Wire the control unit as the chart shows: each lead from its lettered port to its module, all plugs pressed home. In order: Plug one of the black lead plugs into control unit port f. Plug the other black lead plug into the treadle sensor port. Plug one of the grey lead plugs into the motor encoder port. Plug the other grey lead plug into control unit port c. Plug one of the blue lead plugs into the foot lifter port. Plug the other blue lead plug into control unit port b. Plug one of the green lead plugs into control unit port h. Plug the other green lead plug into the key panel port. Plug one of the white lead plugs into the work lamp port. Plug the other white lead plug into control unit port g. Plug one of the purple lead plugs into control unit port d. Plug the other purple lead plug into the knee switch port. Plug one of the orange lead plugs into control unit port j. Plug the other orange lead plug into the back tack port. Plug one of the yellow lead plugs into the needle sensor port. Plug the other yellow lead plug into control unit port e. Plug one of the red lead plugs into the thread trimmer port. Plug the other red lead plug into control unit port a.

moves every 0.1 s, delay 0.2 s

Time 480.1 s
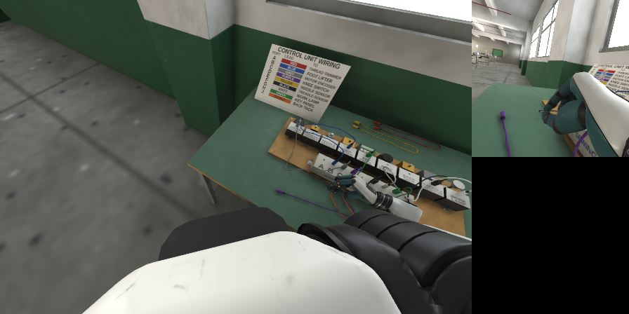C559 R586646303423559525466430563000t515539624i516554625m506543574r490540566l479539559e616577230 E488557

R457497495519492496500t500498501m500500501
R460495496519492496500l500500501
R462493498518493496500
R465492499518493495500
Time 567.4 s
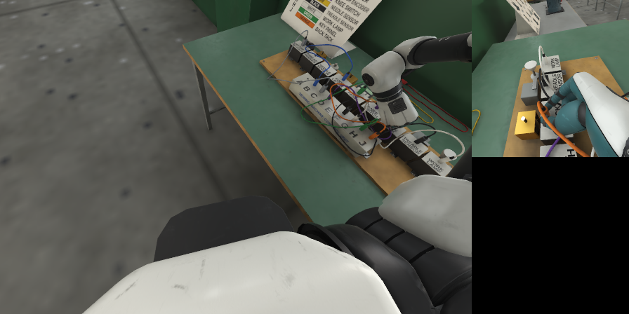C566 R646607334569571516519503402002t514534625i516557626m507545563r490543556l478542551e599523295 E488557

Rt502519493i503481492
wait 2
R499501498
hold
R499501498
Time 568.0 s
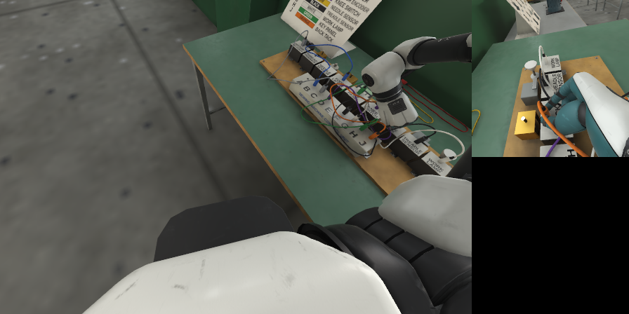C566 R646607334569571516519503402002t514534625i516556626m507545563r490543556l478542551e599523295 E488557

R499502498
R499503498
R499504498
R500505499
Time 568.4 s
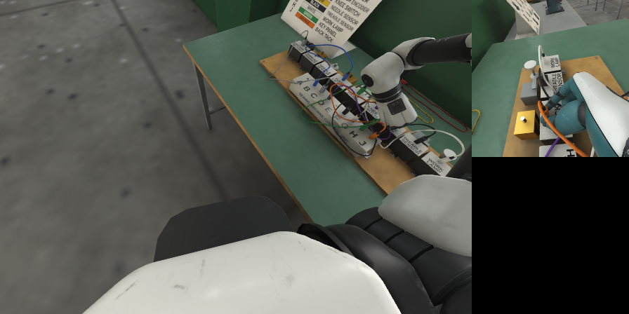C566 R646608334569570516519503402002t515534625i516556626m507545563r490543556l478542551e599523295 E488557

R500505499
hold
hold
R501504499
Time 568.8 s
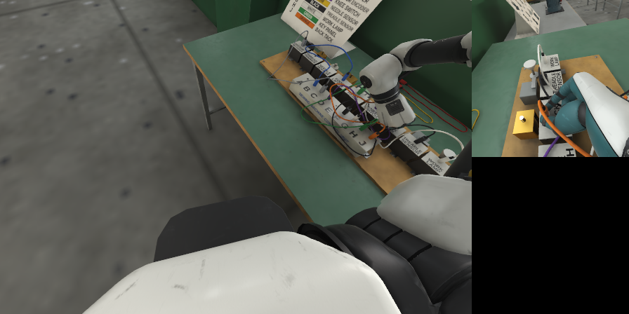C566 R646609334570570516519503402002t516534625i516556626m507545563r490543556l478542551e599524296 E488557

hold
hold
hold
R500501499t501517495i503484494m500500501
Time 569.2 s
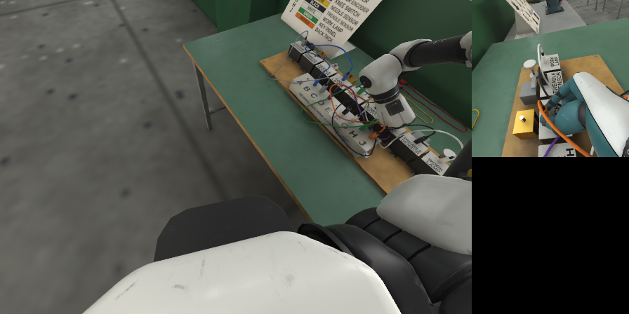C566 R646609334570570516519503402002t516534625i516556626m507545563r490543556l478542551e599524296 E488557

R500499499t500508497i501494497m500498503r500500503l500499501
R500498499t499498499i499505499m500497507r501497505l501499504
Rt499495500i499509500m499499509r500498505l501498505
Rt499494500i499509500m499501507r500499503
R499496498r500500502
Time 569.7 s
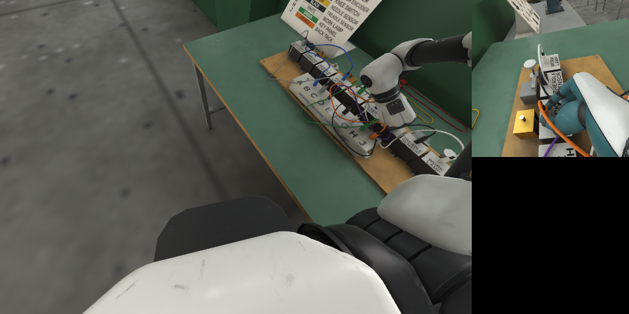C566 R646608334569571516519503402003t516533624i516559625m507542568r490541560l478541554e599523295 E488557

R499491499498500499500t500498500i500502500m500500502r500500502l500500502
R499486500495500499500m500500501r500500502
R500484500494500498500r500500502l500500502
R500484500494500498500r500500502
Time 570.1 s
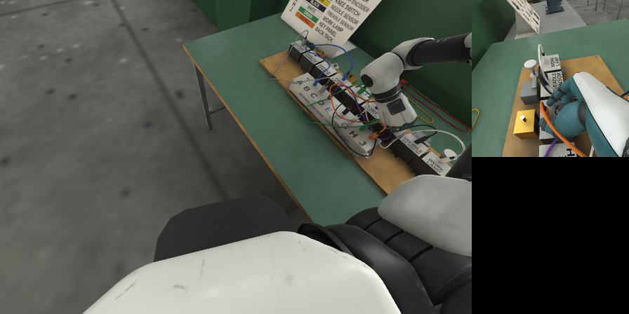C566 R646607334569571514519501402012t515528624i515566625m506544574r490540563l479540557e598523295 E488557

R500489499t500501500i499500500r500500502l500500501
hold
R500497498500500500500
R499498499i500499500l501499501
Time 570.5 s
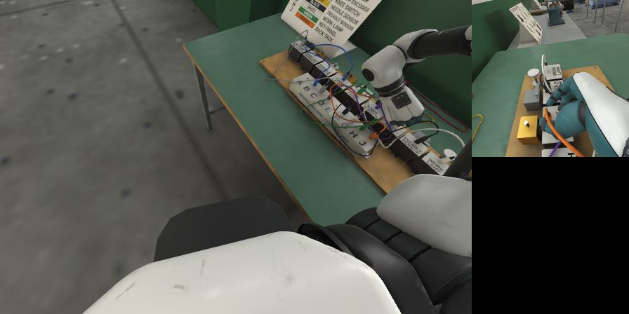C566 R646602334571570510519494402011t515528624i515566625m506544574r490540566l478540559e597522296 E488557

R499498499
Rt500499500
hold
R499499498t500504500i500495500
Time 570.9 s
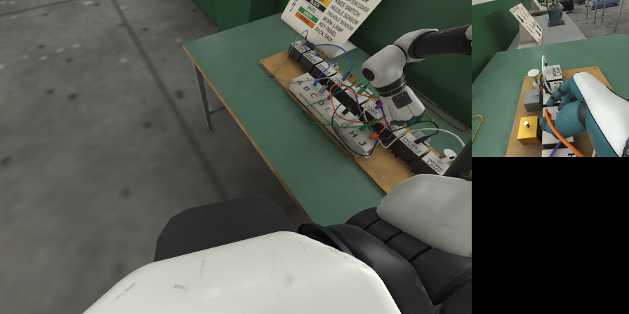C566 R646602334571570510519494402010t515529624i515565625m506544574r490540566l479539560e597522296 E488557

R499502498
R499503499t500505500i500495500
R499501499t500504500i501495500
Rt500504500i501495500
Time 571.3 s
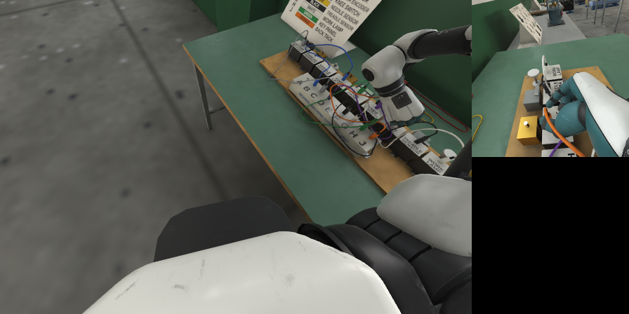C566 R646603334570570510519494402005t515532624i515561626m506544574r490540566l479539560e597522297 E488557

Rt500504500i501494500
Rt500499500i501494500
Rt500504499i500495499
Rt500510497i501490496m500500498r500500498l500500498
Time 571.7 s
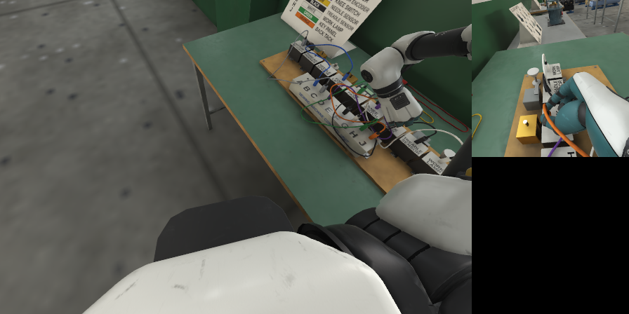C566 R646604334571570510519494402000t515535625i516556626m506544574r490540566l479539560e597522297 E488557

Rt501513497i502489496m500500497r500500497l500500497
Rt501515496i502490496m500500497
Rt501518496i502488496m500500497r500500497l501500497
Rt501520495i502487495m500500497r500500497
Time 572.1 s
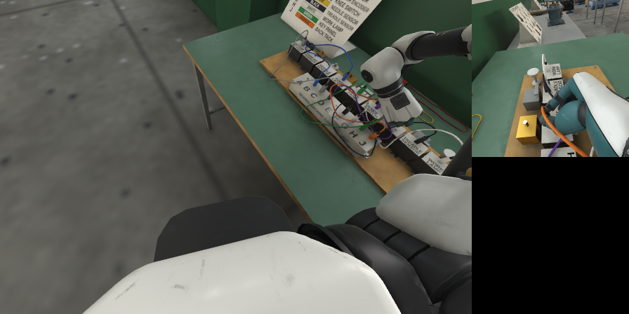C566 R646604334571570510519494402000t515534625i517551625m506544572r490540564l479539557e597522297 E488557

R500499499t501521494i502485494m500500497l501501498
R500502498t501521493i502483493m500500497r500500497l500500498
R501505498t501521492i503481492m500500497l500501498
R501507498t501522492i502480492m500500497r500501498
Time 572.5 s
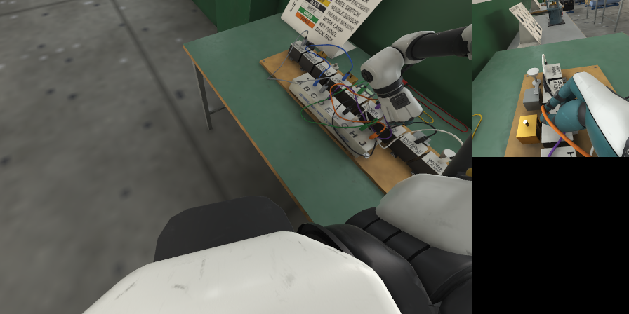C566 R646604334571570510519494402000t515536626i516553626m506544568r490540561l479539555e597523297 E488557

R502507498t500523492i499479491m500501498l500501499
R501508497t500523491i502477490m500501498r500501498l500501499
R501508498t500525490i503476489l500501499
R500507499
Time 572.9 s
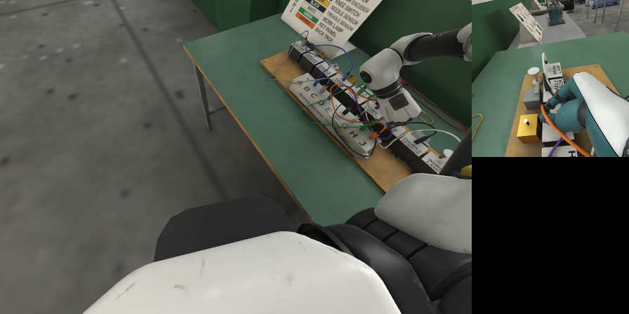C566 R647605335571570510519494402000t517537626i517553626m506544565r490541559l479540553e596524298 E488557

R500509499t500526490i504475489m500500499r499501499l500501499
hold
R500510498
hold
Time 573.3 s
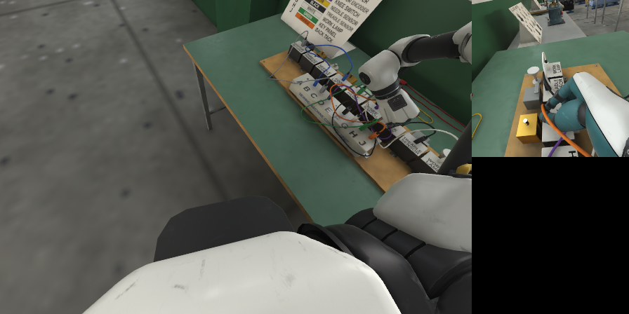C566 R647605335572569510519494402000t518538625i517554626m506545563r490542557l478542551e596524299 E488557

R501511499r500501499
hold
R501510499499500501500
hold
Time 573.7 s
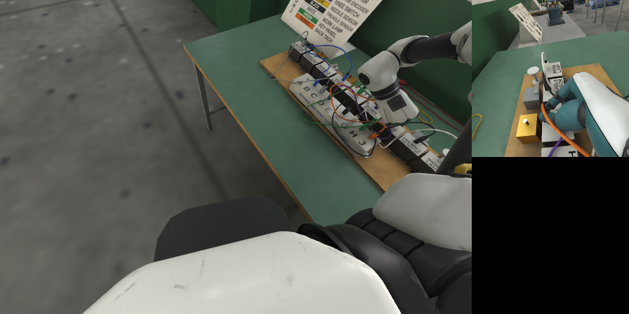C566 R648606335572569510519494402000t518538625i517554626m506545563r490543556l478542551e596525300 E488557

hold
R501503498t500523491i504477490
R501497498t499511495i501491496m500499504r500499502l501498502
R501496499t498496498i499506499m500499509r500498506l501497504
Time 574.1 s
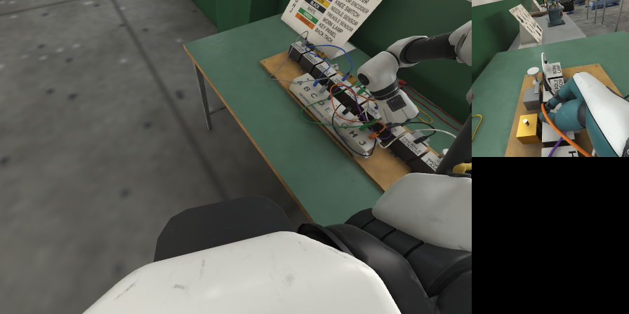C566 R647605335572569510519494402000t517538625i516554626m506545563r490543556l478542551e596524299 E488557

R500496499t498489499i498515500m500500508r500497507l501498507
R499495498t499488500i499513499m500500505r500499507l500499506
R497494497t499489500m500500503
R495492497t500493500i500502500r500500502l500500502
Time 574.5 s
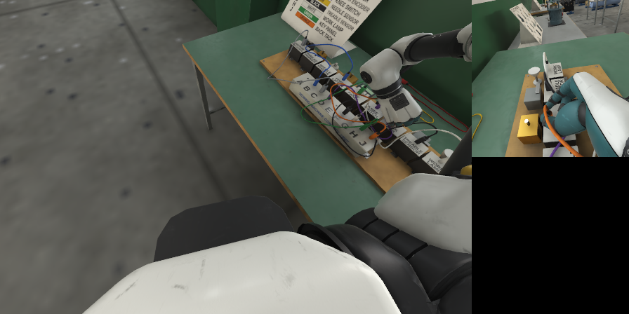C566 R647605334571570509519493402010t515530624i515565626m506544572r490540564l479539558e596523297 E488557

R492490498t500496500r500500501
R490488498i500499500m500500501
R491487498t500500501
R494491497t500501500
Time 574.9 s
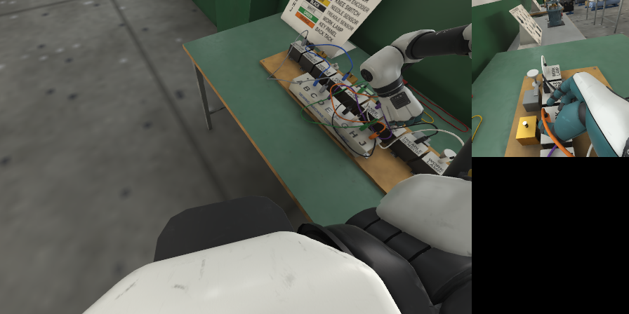C566 R645602334571570509519494402017t515523624i515567626m506544574r490540566l479539560e596521296 E488557

R497495498t500502500
Rt500503500
Rt500503500
hold
hold
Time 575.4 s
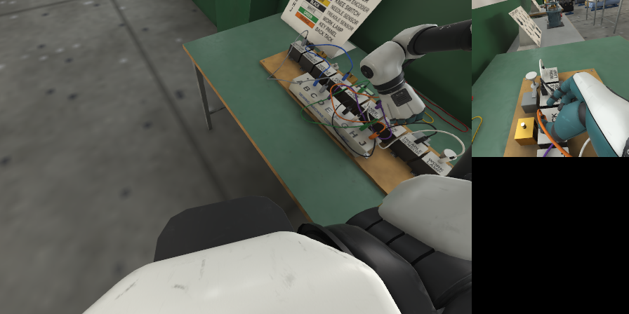C566 R643600334571570509519493402014t515527624i515567625m506544574r490540566l479539560e597520295 E488557

R498497488500501501500t500505500i500496500
R496496477500501502500
R491494470500500503500t500505500i500496500
R487491471501498504500t500505500i500496500
R483485481504494505500t500504500i500496500
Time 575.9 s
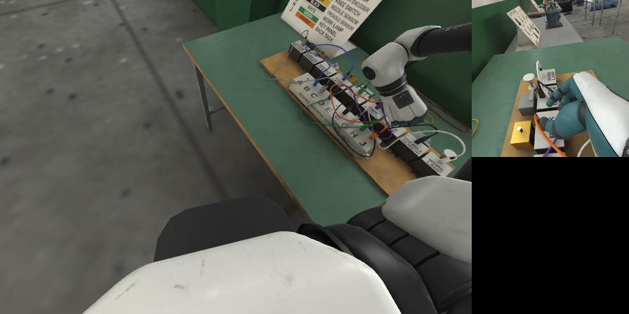C566 R642599328570571509519494402008t515531624i516563625m506544574r490540566l479539560e603518288 E488557

R483479496506490505500t500504500i500496500
R489470512507487503500t500503500i500496500
R498464523506486502500t500504499i500496499m500500499
R507460529505486501500t500502500i500498500m500499500
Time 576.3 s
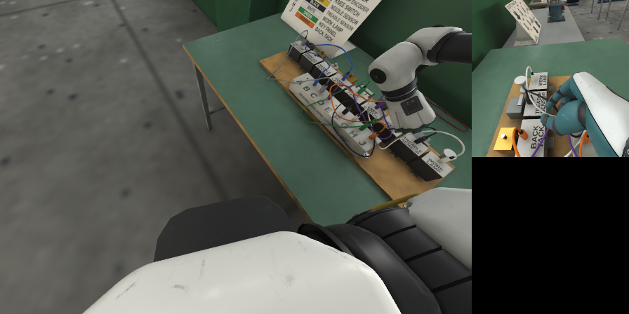C566 R636593324563575520529501404000t515536624i516559625m506544574r490540566l479539560e612520274 E488557

R513458530504486500500t501505498i501495498m500500499l500500499
R517457529502487499500t500499500i500501500m500500501l501500500
R518456528501488499500t500504499i500497499m500500499r500500499l500500499
R518456527500488500500t500507498i501493498m500500497r500500497l500500498
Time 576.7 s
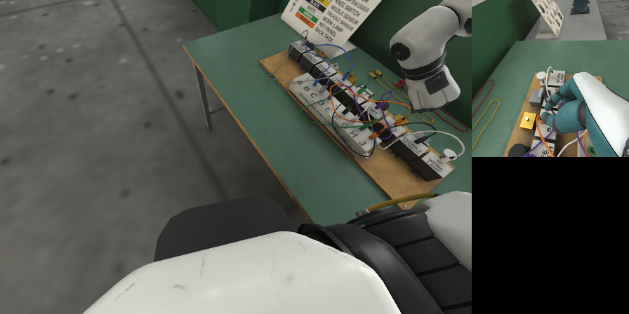C566 R639578336556574537547508412000t516540623i516554624m506543574r490540566l479539559e612514270 E488557

R517455527500488500500t501512496i502488496l501500497
R517456528500487501500t500497501i500504501m500500501r500500501l500500501
R516457530500486502500i500504501
R515461533501485504500l500500502
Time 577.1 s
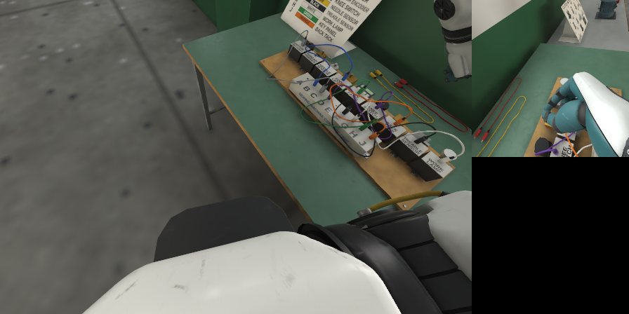C566 R646561348549574545561507421000t515542623i517552624m506544571r490540563l479539557e607505271 E488557

R513466535503484506500m500500501r500500501
R513468537506484507500
R512470535508485507500
R511471529509488505500
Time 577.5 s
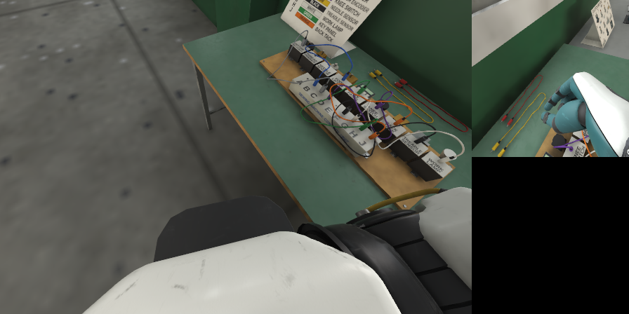C566 R652546363534576555575513436000t515538624i517556625m506543574r490540566l479539559e602501276 E488557

R510473522509490502500
R508478515507493501500
R505482510506495500500
R502489505
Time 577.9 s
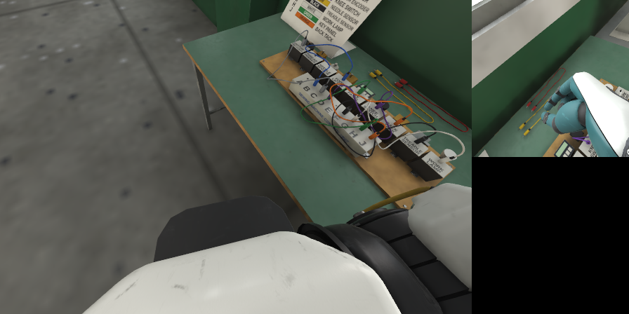C566 R656535375519571567583524450000t515538624i517556625m506543574r490540566l479539559e599502280 E488557

R500495500502499500500
R499498498
hold
hold
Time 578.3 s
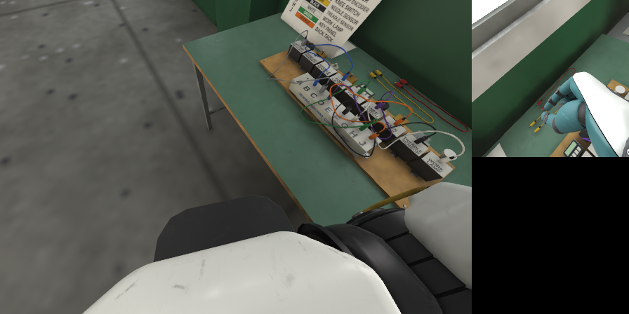C566 R657532377517569571585526454000t515538624i517556625m506543574r490540566l479539559e599502281 E488557

hold
hold
R498499497
hold
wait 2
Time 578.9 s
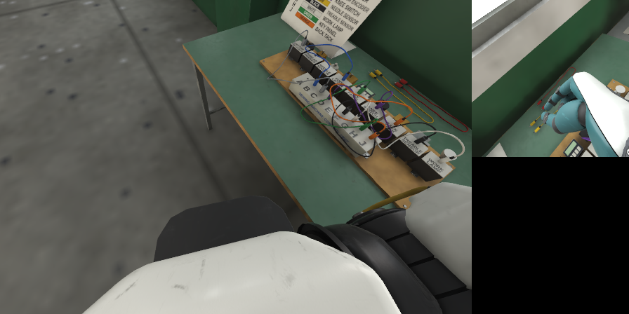C566 R657532377517569571585526454000t515538624i517556625m506543574r490540566l479539559e599502280 E488557

B500499500
B503491500
R499498498 B508478500
B511467500
B511466500
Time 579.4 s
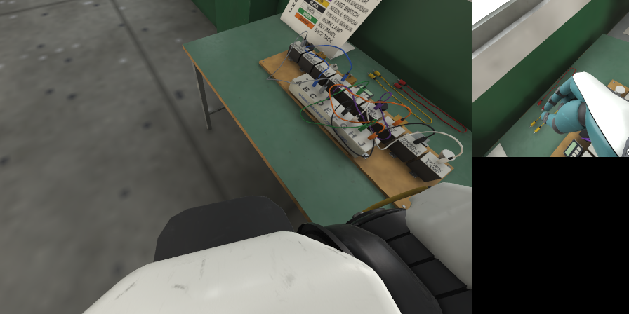C566 R658531377517568571585526454000t515538624i517556625m506543574r490540566l479539559e601502282 E488557

B507478500
hold
hold
hold
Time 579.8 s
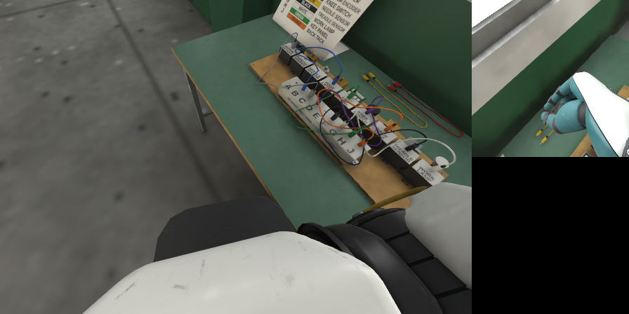C567 R656533377517569571585527454000t515538624i517556625m506543574r490540566l479539559e597501279 E488557

hold
hold
hold
hold
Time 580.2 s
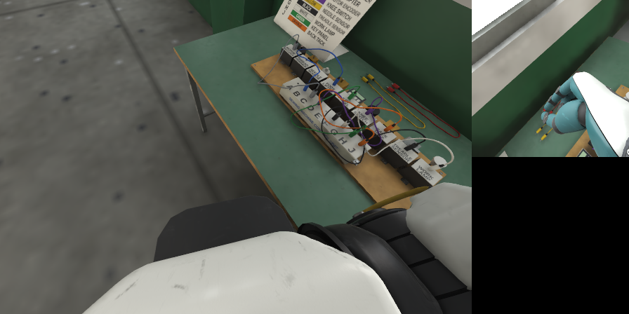C566 R657532377517569571585526454000t515538624i517556625m506543574r490540566l479539559e599502281 E488557

hold
hold
hold
hold
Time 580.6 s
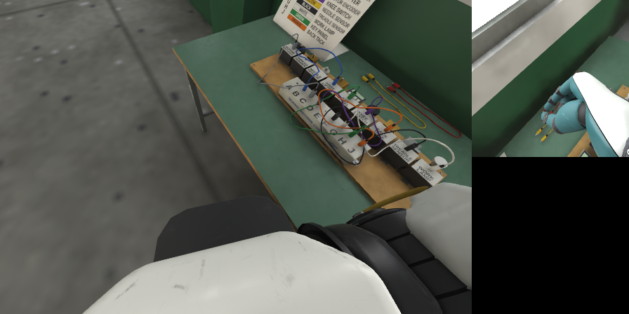C566 R657532377517568571585526454000t515538624i517556625m506543574r490540566l479539559e599502280 E488557

R500503499e500507503
R499509499e501512503
R498517499e502520504
R498522500499500500500e502525503
